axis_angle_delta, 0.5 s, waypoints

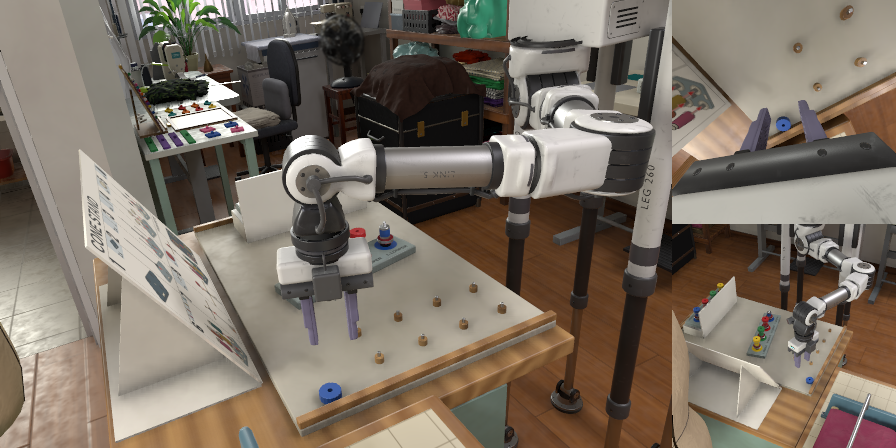R 802 158 77, -1 -1 -100, -91 42 0, 40. Base. Camera 1040 666 501, -41 -80 -44, -86 50 -10

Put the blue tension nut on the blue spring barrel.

position: 3.2 4.1 -2.1; rotation: 0.03 0.00 1.00 20.0
base: 0.0 0.0 0.0
